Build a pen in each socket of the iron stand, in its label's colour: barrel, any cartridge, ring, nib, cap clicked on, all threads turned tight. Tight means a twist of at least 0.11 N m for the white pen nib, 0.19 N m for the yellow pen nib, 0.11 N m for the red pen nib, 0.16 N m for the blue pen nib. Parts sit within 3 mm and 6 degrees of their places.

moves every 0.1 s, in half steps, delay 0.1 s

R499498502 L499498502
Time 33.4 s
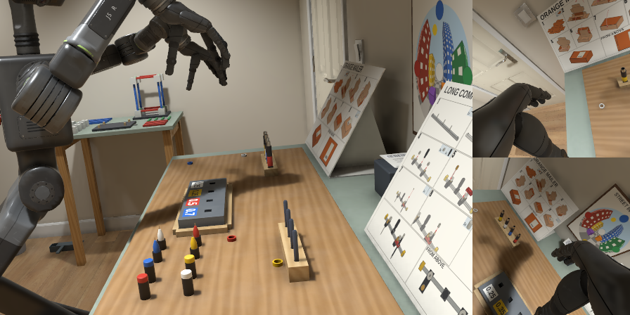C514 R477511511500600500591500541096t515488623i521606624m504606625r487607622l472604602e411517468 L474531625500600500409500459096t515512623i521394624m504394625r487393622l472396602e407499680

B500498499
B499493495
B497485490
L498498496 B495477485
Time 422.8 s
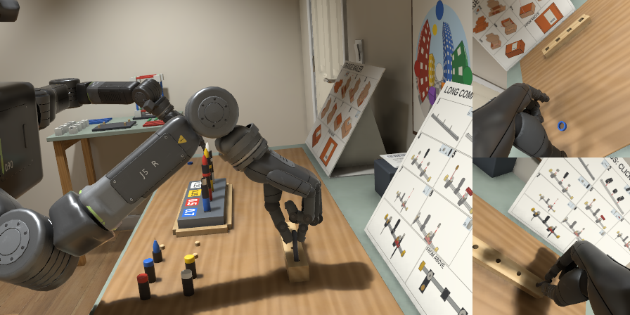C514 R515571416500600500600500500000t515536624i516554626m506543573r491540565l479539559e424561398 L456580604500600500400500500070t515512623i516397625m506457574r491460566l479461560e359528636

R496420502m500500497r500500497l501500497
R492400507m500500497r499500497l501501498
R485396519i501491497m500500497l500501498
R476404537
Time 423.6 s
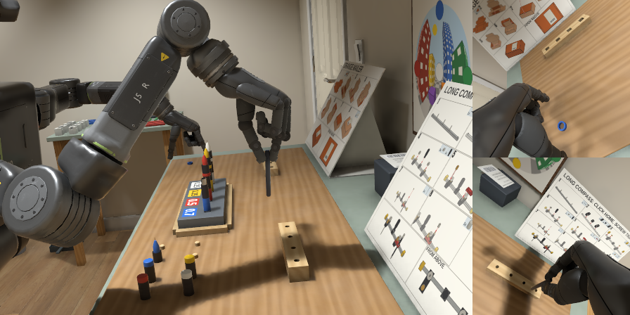C514 R506542430500600500600500500000t515537625i516555626m507544567r490541559l478541553e432547402 L456580604500600500400500500070t515512623i516397625m506457574r491460566l479461560e359528636

R443502593e501488496
R442502595e500472490
R441504593e503464493
R441504593e508458499
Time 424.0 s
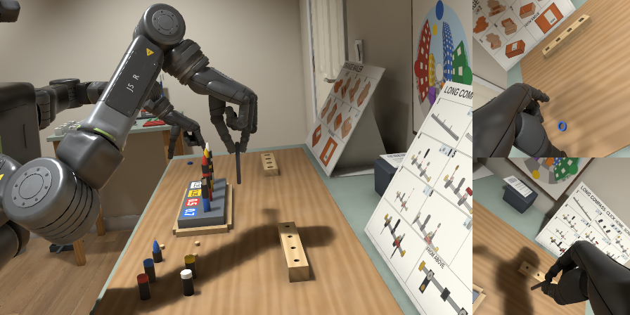C514 R494542449500600500600500500000t515537625i516555626m507545567r490541559l479541553e433545402 L456580604500600500400500500070t515512623i516397625m506457574r491460566l479461560e359528636

R442504595e512452507
R443502593e514446514
R448504584e515446520
R460510563e512460517
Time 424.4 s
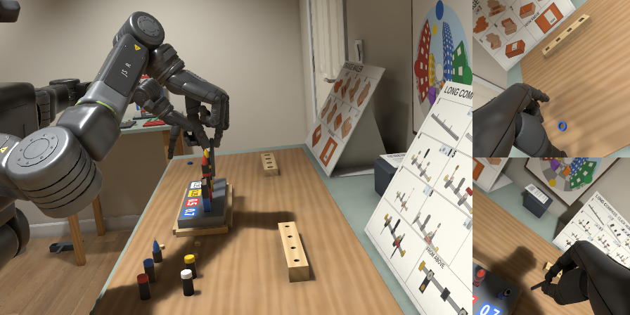C514 R482543469500600500600500500000t515537625i516555626m507545567r490541559l479541553e435536403 L456580604500600500400500500070t515512623i516397625m506457574r491460566l479461560e359528636

R473510540e507476511
R486506517e504488508
hold
hold
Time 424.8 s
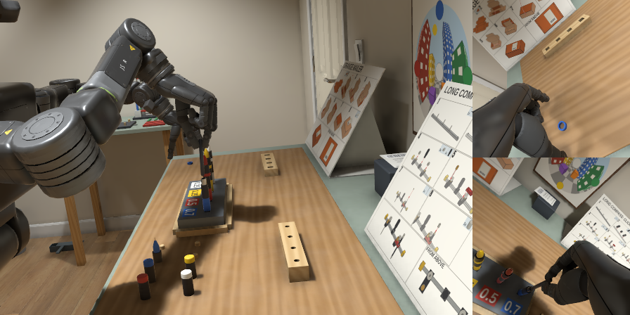C514 R478545476500600500600500500000t515537625i516555626m507545567r490541559l479541553e437530406 L456580604500600500400500500070t515512623i516397625m506457574r491460566l479461560e359528636

R500498497
hold
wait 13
R497498497501500496500
R493500497502500491500e493494487
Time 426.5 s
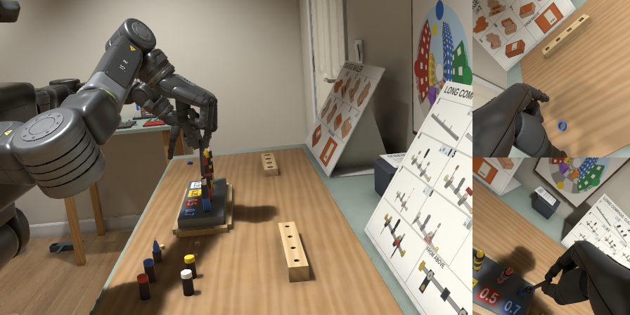C514 R478545476500600500600500500000t515537625i516555626m507545567r490541559l479541553e437530406 L456580604500600500400500500070t515512623i516397625m506457574r491460566l479461560e359528636

R493504497502500491500e491492482
R495506496e495496491
R498510496e497500495
R500510497e497498495
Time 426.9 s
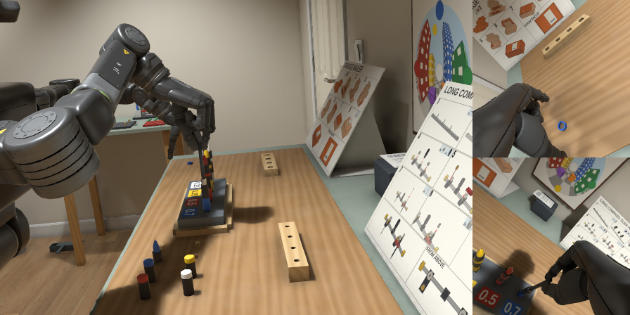C514 R477546476505600501600495500000t515537625i516555626m507545567r490541559l479541553e435529403 L456580604500600500400500500070t515512623i516397625m506457574r491460566l479461560e359528636

R498508499t499507498m500500499r500501500e498498496
hold
R500498497
hold
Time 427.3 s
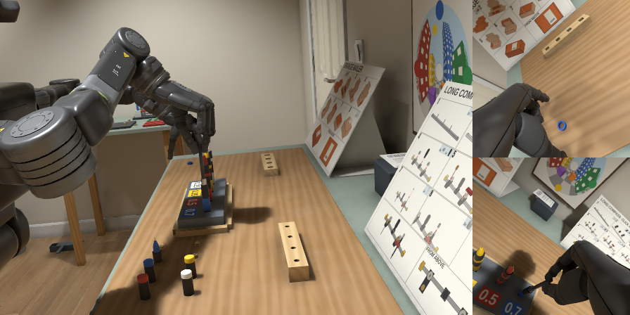C514 R477548476505600501600495500000t514537625i516555626m507545566r490542559l479541553e435529402 L456580604500600500400500500070t515512623i516397625m506457574r491460566l479461560e359528636

hold
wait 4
R498498499t501507498
hold
hold
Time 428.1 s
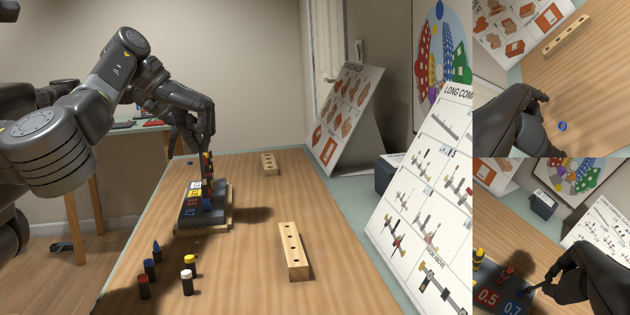C514 R477547476504600501600496500000t514537625i516555626m507545566r490542559l479541553e435529402 L456580604500600500400500500070t515512623i516397625m506457574r491460566l479461560e359528636

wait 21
Rt502508498i501493498
hold
hold
hold
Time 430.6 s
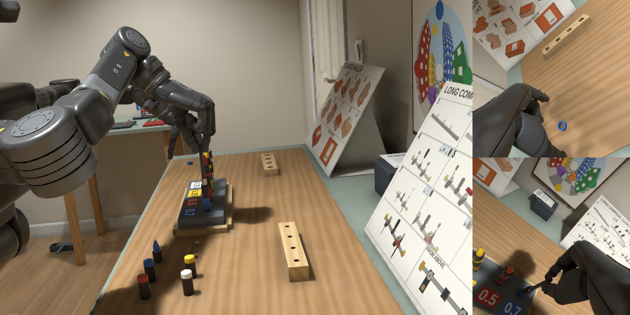C514 R477547476505600501600495500000t515537625i516555626m507545566r490542559l479541553e435528402 L456580604500600500400500500070t515512623i516397625m506457574r491460566l479461560e359528636

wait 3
Rt501505498i501494498
Rt500501500i500498500
Rt500499500i500501500
Rt500499500i500502500
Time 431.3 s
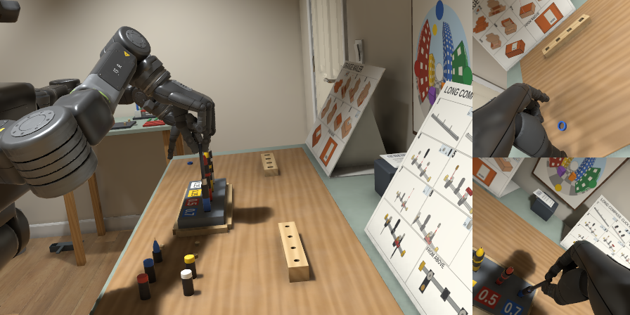C514 R477547476505600501600495500000t515537625i516555626m507545566r490542559l479541553e435528402 L456580604500600500400500500070t515512623i516397625m506457574r491460566l479461560e359528636

Rt500498500i500502500
Rt500498500i499503500
Rt500495500i499507500m500500502r500500501l500499501
Rt500494499i499507499r500498503
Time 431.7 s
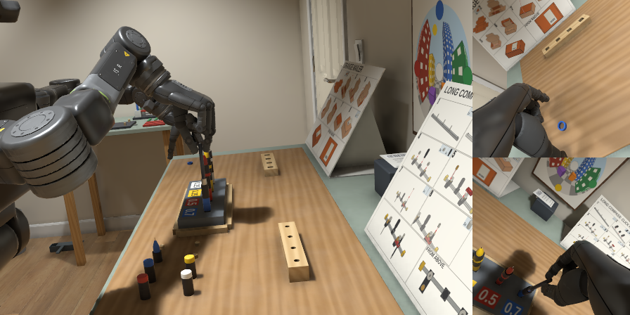C514 R477547476504600501600496500002t515535625i516558626m507545566r490542559l479541553e435529402 L456580604500600500400500500070t515512623i516397625m506457574r491460566l479461560e359528636

Rt500496499m500500502r500498504l500499502
Rm500500502
Rm500500502r500500502l500500502
Ri500499500m500500502r500500502
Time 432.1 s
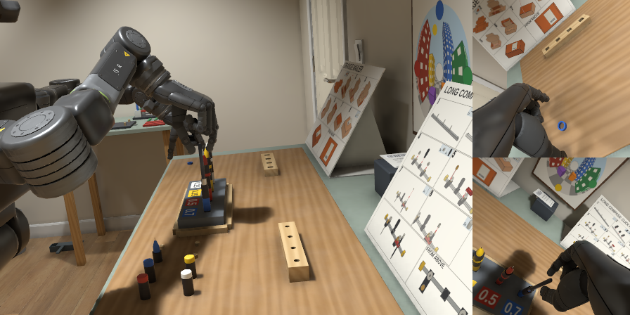C514 R477547476504600501600496500010t515530624i515564626m507545569r490540563l478540555e435529402 L456580604500600500400500500070t515512623i516397625m506457574r491460566l479461560e359528636

R497492497i500499500m500500502r500500502l500500502
R497466497m500500502r500500502e500476503
R498446499m499500502l500500502e497450500
R498458499m499500502e497458500
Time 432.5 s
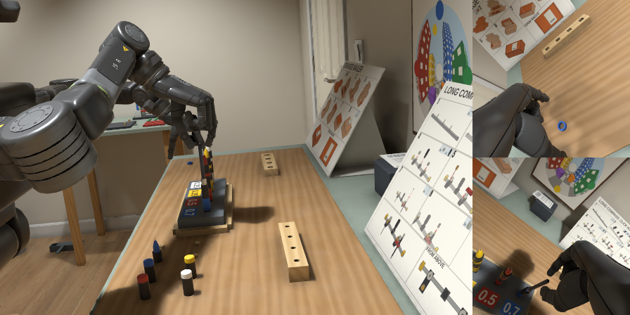C514 R477543476505600501600495500010t515529624i515564626m507544571r490540565l478540558e435527403 L456580604500600500400500500070t515512623i516397625m506457574r491460566l479461560e359528636

hold
Rm500500502l501499501
R500498497
Rm500499501
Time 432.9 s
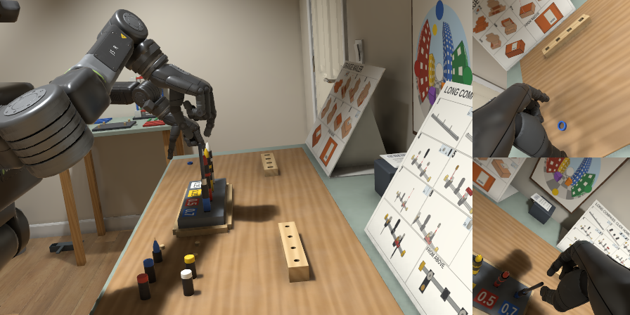C514 R477540476504600501600496500009t515529624i515564626m506544574r490540566l479539559e435522403 L456580604500600500400500500070t515512623i516397625m506457574r491460566l479461560e359528636

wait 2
Ri500501500
Rt515504501i500508501m500499504r500500502
Rt539523492i498541497m499509530r499500516l500499504
Rt549542477i505562485m497551551r496526548l496507529
Rt534554461i510563474m498596531r492577546l488542544
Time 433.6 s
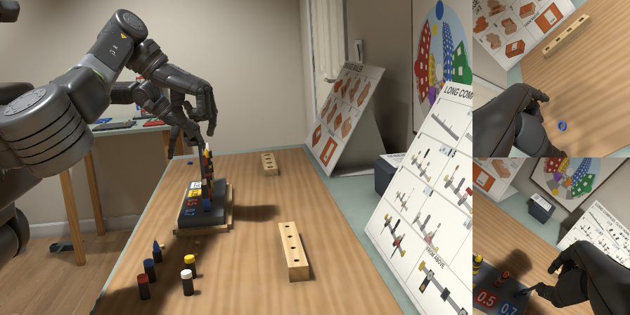C514 R477540476505600501600495500010t533535624i515577627m506543584r490539571l479538560e435521403 L456580604500600500400500500070t515512623i516397625m506457574r491460566l479461560e359528636

Rt503555456i510537477m500593499r493597516l477575525
Rt492535471i507518485r496573487l484574496
Rt492515487i503507492m501517488r500531483l496544481
Rt492504500m500509492r500510491l501511491
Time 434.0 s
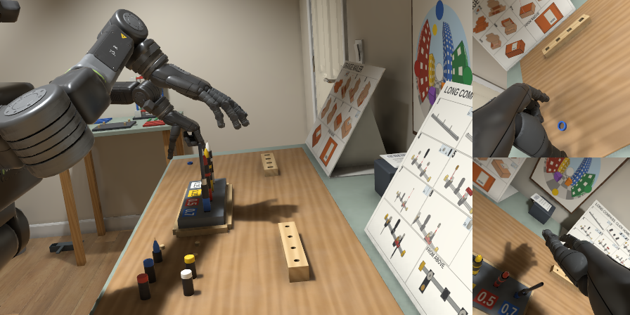C514 R477540476504600501600496500027t564599576i525640601m504644611r482632609l459608598e435522403 L456580604500600500400500500070t515512623i516397625m506457574r491460566l479461560e359528636

Rt495502500i501501498m500507493r500507493l501504495
R501502498500500497500
R510520500498500486500
R520544503500500472500
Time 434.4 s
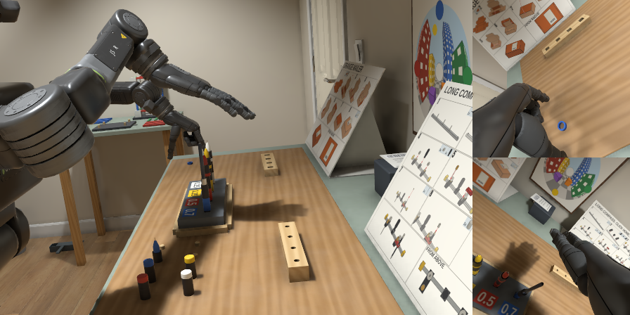C514 R477540476505600501600495500029t556604574i527643597m505653602r482645598l460622586e435522403 L456580604500600500400500500070t515512623i516397625m506457574r491460566l479461560e359528636

R527560504500500462500
R531566507499500456500
R529566505499500456500
R525564507500500459500e494550495
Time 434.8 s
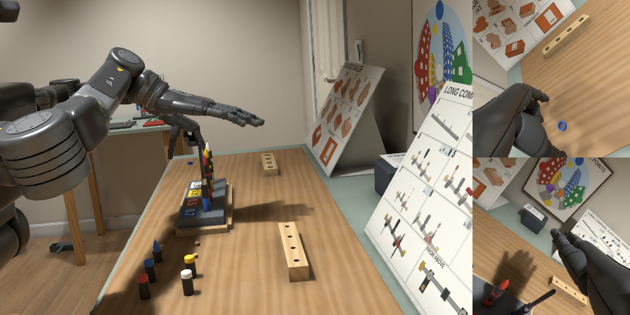C514 R484551477529596500596471500030t556604574i527643597m505654602r482645597l460623585e434530400 L456580604500600500400500500070t515512623i516397625m506457574r491460566l479461560e359528636

R516556503500500474500
R507546501499500489500
R501538498500500497500
R498536499
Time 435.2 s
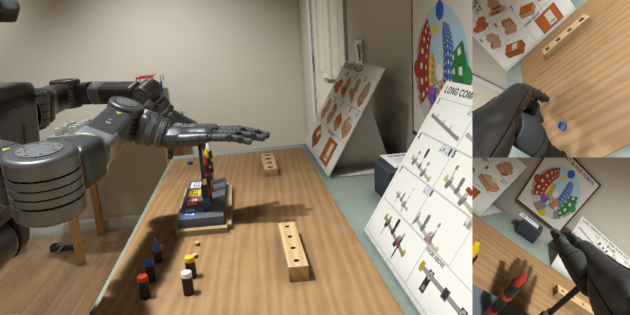C514 R488563478547588500588453500030t556604574i527643597m505654602r482645597l460623585e433539399 L456580604500600500400500500070t515512623i516397625m506457574r491460566l479461560e359528636

R497536497
R498546496
R501550496e496520499
R504558495
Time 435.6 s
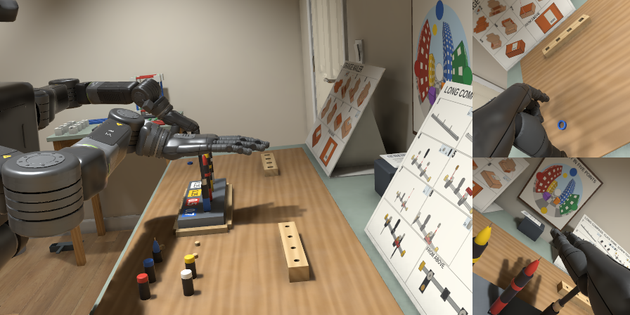C514 R488567479547588500588453500030t556604574i527643597m505654602r482645597l460623585e432542399 L455580605500600500400500500070t515512623i516397625m506457574r491460566l479461560e359528636

R504560495
R503560497
R501558496
R501556496
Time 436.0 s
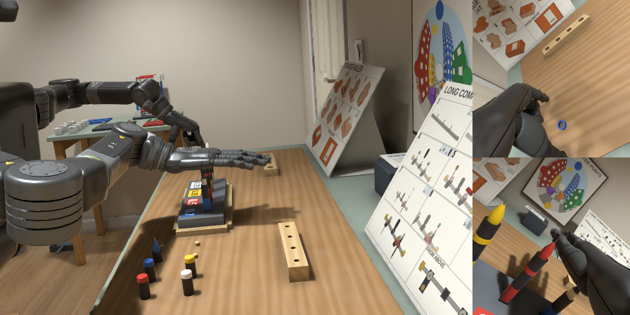C514 R488575479546589500589454500030t556604574i527643597m505654602r482645597l460623585e431545400 L456580604500600500400500500070t515512623i516397625m506457574r491460566l479461560e359528636

R502544494
hold
hold
R501520496
